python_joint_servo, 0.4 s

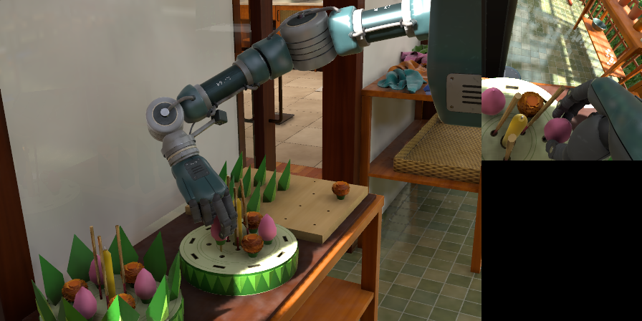R joints 79 -1 -110 51 -50 83 78, 471 101 118, -9 -15 -99, -87 50 0, 27, tips 15 25 124, 24 66 125, 7 67 125, -10 41 61, -22 40 55. Torso joints 820. Base. Camera -67 937 601, 47 -81 -34, -87 -49 -4
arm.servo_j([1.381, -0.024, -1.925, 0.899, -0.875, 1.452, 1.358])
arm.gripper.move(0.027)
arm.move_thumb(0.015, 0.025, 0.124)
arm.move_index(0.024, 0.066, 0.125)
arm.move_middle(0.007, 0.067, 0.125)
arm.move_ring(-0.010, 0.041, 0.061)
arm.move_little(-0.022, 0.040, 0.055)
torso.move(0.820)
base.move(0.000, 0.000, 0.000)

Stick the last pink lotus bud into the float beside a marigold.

arm.servo_j([1.297, -0.041, -1.855, 0.830, -0.977, 1.473, 1.341])
arm.gripper.move(0.012)
arm.move_thumb(0.015, 0.028, 0.124)
arm.move_index(0.024, 0.065, 0.126)
arm.move_middle(0.007, 0.065, 0.125)
arm.move_ring(-0.011, 0.041, 0.061)
arm.move_little(-0.021, 0.040, 0.056)
torso.move(0.822)
